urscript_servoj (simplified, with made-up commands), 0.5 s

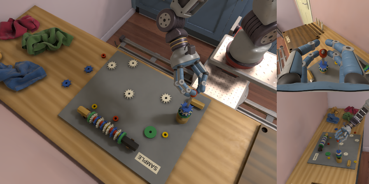R joints 42 15 126 70 74 -51, 723 -91 282, 53 74 -42, 81 -58 1, 13, tips 18 -15 145, 18 14 145, -18 19 146, -18 -18 146. Torso joints 418. Base. Camera 1074 -55 853, -37 -30 -88, -57 82 -4
servoj([0.7263, 0.2678, 2.2034, 1.2218, 1.2961, -0.8816])
rq_move(229)
set_thumb([0.018, -0.015, 0.145])
set_index([0.018, 0.014, 0.145])
set_middle([-0.018, 0.019, 0.146])
set_ring([-0.018, -0.018, 0.146])
set_torso([0.418])
set_base([0.000, 0.000, 0.0000])

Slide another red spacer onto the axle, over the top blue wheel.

servoj([0.7262, 0.4472, 2.2558, 1.2929, 1.2226, -1.1127])
set_thumb([0.018, -0.014, 0.145])
set_middle([-0.018, 0.014, 0.145])
set_ring([-0.018, -0.014, 0.145])
set_base([0.000, 0.000, -0.0001])
